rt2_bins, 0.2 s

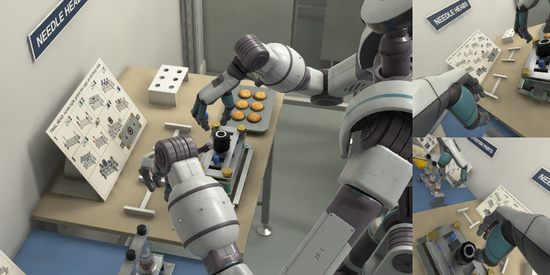R 529 -107 220, 1 0 -100, 87 49 1, 34, tips 21 31 153, 34 85 154, 9 85 154. L 588 203 204, 0 0 -100, -84 54 0, 38, tips 21 -29 153, 34 -87 154, 9 -87 154. Base. Camera 92 1259 1349, 25 -73 -64, -95 -30 -3

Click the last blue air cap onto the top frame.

0 142 96 116 129 129 100 182 128 128 128 128 128 128 128 128 128 128 128 128 128 128 128 173 128 128 128 128 128 128 128 128 128 128 128 128
